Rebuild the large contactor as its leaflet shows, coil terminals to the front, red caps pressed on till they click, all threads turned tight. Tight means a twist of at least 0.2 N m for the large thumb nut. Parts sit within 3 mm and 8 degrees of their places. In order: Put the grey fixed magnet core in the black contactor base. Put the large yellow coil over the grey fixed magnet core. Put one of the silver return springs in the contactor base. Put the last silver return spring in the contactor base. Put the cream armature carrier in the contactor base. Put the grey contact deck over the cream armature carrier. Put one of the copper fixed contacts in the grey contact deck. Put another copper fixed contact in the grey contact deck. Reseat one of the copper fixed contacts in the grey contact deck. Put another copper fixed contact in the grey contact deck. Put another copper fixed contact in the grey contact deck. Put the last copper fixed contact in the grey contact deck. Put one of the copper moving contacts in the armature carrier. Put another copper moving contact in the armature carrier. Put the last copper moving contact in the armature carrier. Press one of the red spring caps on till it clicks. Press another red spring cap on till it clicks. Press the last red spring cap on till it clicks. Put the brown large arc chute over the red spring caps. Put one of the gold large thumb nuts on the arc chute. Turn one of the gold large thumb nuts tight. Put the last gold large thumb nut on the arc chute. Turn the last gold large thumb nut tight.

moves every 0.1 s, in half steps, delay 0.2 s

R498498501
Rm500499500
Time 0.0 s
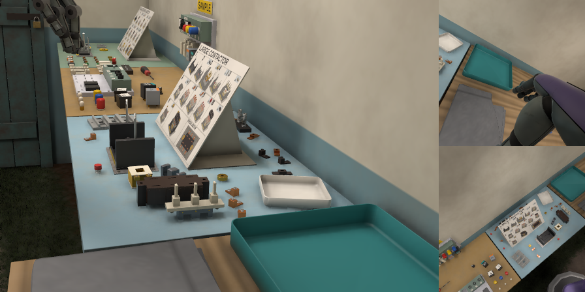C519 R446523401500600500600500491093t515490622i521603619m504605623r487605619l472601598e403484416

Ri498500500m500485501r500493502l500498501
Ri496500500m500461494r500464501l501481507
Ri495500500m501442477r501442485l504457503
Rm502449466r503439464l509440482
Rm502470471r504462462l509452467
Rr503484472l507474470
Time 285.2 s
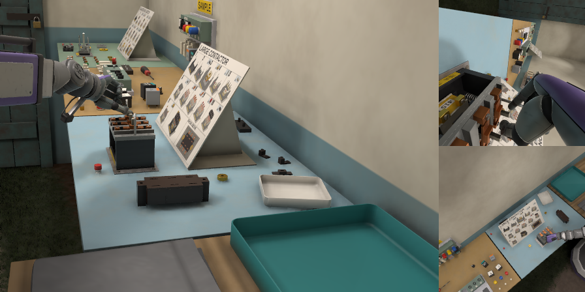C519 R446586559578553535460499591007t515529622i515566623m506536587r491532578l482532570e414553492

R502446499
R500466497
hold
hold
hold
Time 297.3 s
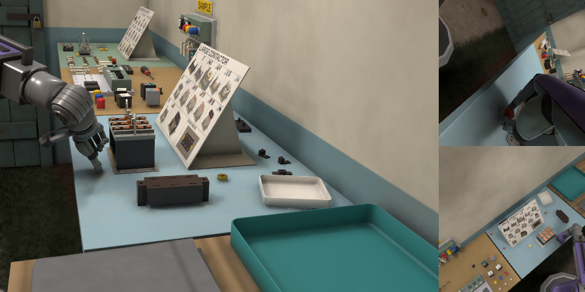C519 R434616525537591517458500591000t515536622i516563622m506533579r491530572l484531563e408563502

R498468497m500499496r500499496
R501438502t501512496m500499496r500499496l500500498
R505410509500498500500m500500496r500500496
R513390523
R521384534500496500500m500500497r500500496l501501499
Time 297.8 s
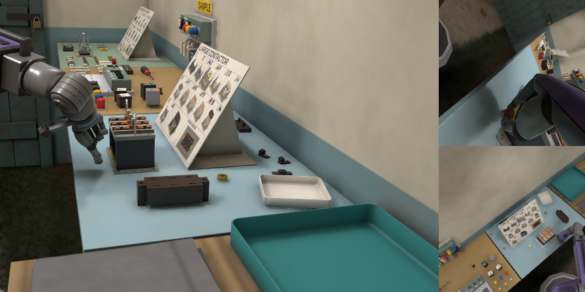C519 R435605525537591517457500590000t515536622i516562622m507532573r492528567l483530558e408554503

R533398553500494500500
R547426570502492499500
R554450582503492498500
R554460582503492498500
R544476567502492499500
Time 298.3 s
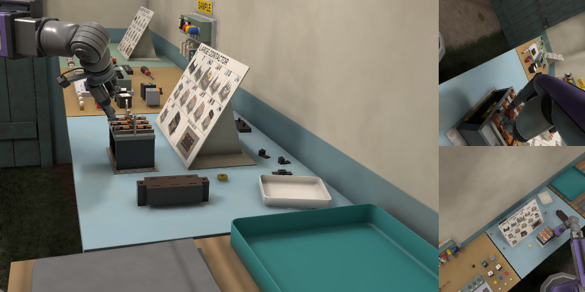C519 R442584537536591518454501589000t515536622i516562622m507532570r492528565l483531556e415538511

R530504545
R516518523
R505514509
hold
R499498498502500499500
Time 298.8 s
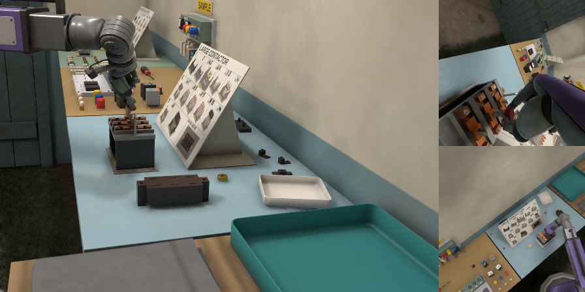C519 R450583550535591520450500587000t515536622i516562622m507532570r492528565l483531556e425536522

hold
hold
R499502498503500498500
R499506498505500496500
R498508497
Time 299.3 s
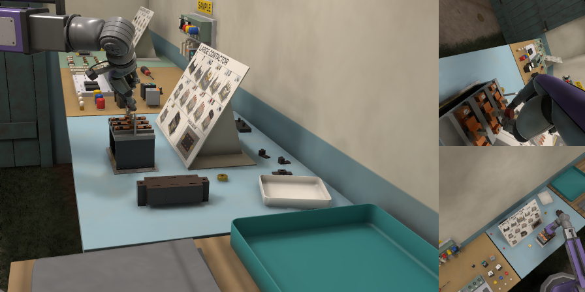C519 R451583550536591521450500587000t515536622i516562622m507532570r492528565l483531556e425536521

R498510497
R499510498
R497510500
R497510500
R499510498
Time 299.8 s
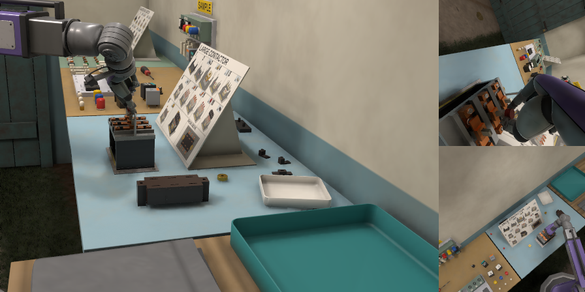C519 R451586550537590523450499587000t515536622i516562622m507532570r492528565l483531556e424539521

R499510498
R499508498
hold
R499502498
hold
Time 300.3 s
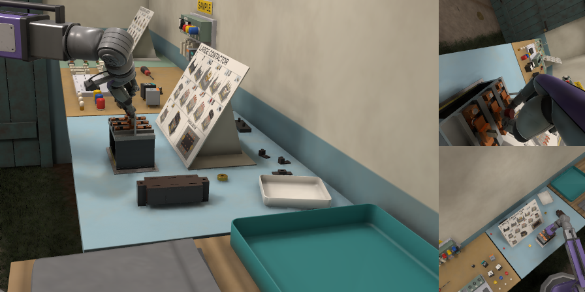C519 R450588549537590523450499586000t515536622i516563622m507532570r492528565l483531556e424541521

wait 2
Rt503519492i503481494m500501501r500501499l500500502
R499500498t505528486i505471489
R499502498t505529485i505470488r500501498l500500501
R499506498m500500499r500500498
R499506498
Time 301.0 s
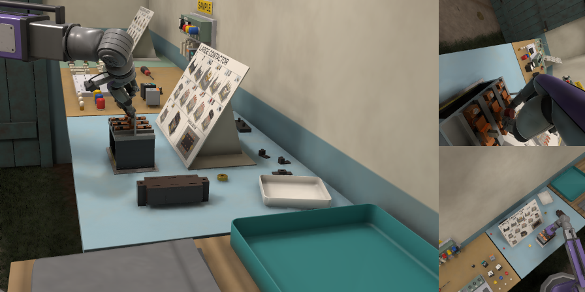C519 R450589549537590523450499586000t515537622i516562622m507533571r492529565l483531557e424541521

R500508500t505528486i505470488
R500510500
R500510500
hold
hold
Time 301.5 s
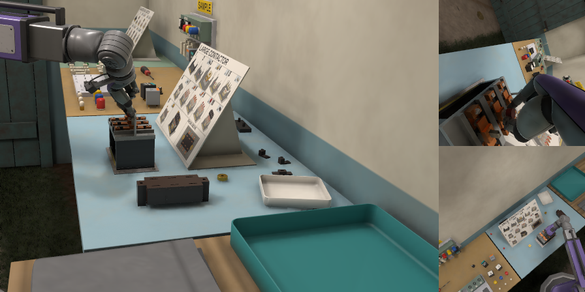C519 R450590550537590523450499587000t513537621i516562622m507533570r492529564l483531557e424542521

R500504500
R500500500
R500496500
R500496500
R499496498
hold
